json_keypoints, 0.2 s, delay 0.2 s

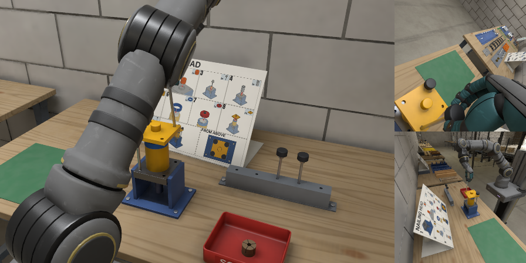R 522 92 318, 2 -12 -99, -15 98 -12, 20, tips 13 22 104, 20 54 105, 6 55 105. Base. Camera -177 -264 605, 82 33 -47, 38 -92 0
{"arm": {"points": [519.6, 106.4, 437.2, 524.7, 72.7, 320.4, 518.6, 112.2, 315.7], "thumb": [12.8, 21.9, 104.4], "index": [19.9, 54.5, 105.1], "middle": [5.7, 55.0, 105.0]}, "base": [0.0, 0.0, 0.000]}

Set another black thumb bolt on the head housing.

{"arm": {"points": [525.3, 84.0, 434.5, 526.1, 70.3, 314.6, 522.3, 95.5, 314.4], "thumb": [14.7, 41.5, 98.4], "index": [19.1, 45.0, 102.4], "middle": [5.2, 45.3, 101.3]}, "base": [-0.1, -0.1, 0.000]}
